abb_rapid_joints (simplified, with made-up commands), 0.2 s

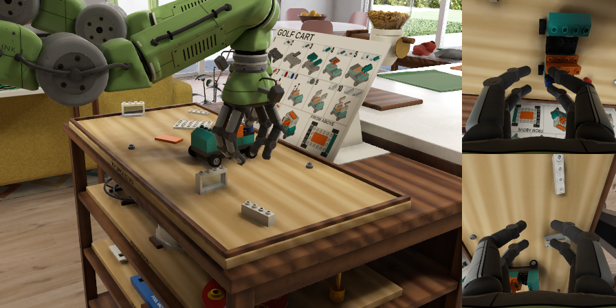R joints 6 -24 83 53 122 146 -65, 471 -239 103, 0 0 -100, -100 -1 0, 38, tips 19 -27 147, 18 27 146, -18 27 147, -18 -27 146. L joints -29 41 19 49 125 142 68, 579 -83 116, -2 0 -100, -7 100 0, 26, tips 18 21 147, 18 -21 147, -18 -21 147, -18 23 148. Torso joints 757. Base. Camera -13 -950 404, 50 80 -34, 85 -53 1
T_ROB_R: MoveAbsJ [6.0,-24.3,83.4,52.8,121.6,145.9,-64.8], v10, fine, tool0;
T_ROB_R: g_MoveTo 38.2;
T_ROB_R: Set_thumb [18.7,-27.4,146.9];
T_ROB_R: Set_index [18.4,26.8,146.2];
T_ROB_R: Set_middle [-18.4,27.2,147.0];
T_ROB_R: Set_ring [-18.4,-26.6,146.1];
T_ROB_L: MoveAbsJ [-29.1,40.7,19.3,49.2,125.3,141.7,67.9], v10, fine, tool0;
T_ROB_L: g_MoveTo 26.4;
T_ROB_L: Set_thumb [18.3,21.2,147.3];
T_ROB_L: Set_index [18.4,-21.1,146.7];
T_ROB_L: Set_middle [-18.4,-20.9,146.9];
T_ROB_L: Set_ring [-18.4,22.9,148.2];
Set_torso [757.3];
Set_base [0.0,0.0,0.0];

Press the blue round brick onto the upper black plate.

T_ROB_R: MoveAbsJ [6.0,-24.1,83.3,52.7,121.6,145.8,-64.8], v10, fine, tool0;
T_ROB_R: g_MoveTo 38.0;
T_ROB_R: Set_index [18.4,27.4,146.1];
T_ROB_R: Set_middle [-18.4,27.1,147.1];
T_ROB_R: Set_ring [-18.4,-27.2,146.1];
T_ROB_L: MoveAbsJ [-29.1,40.9,19.1,49.1,125.5,141.5,68.0], v10, fine, tool0;
T_ROB_L: g_MoveTo 25.7;
T_ROB_L: Set_thumb [18.3,20.9,146.3];
T_ROB_L: Set_index [18.4,-20.8,146.6];
T_ROB_L: Set_ring [-18.4,21.9,147.2];
Set_base [-0.2,0.2,0.0];
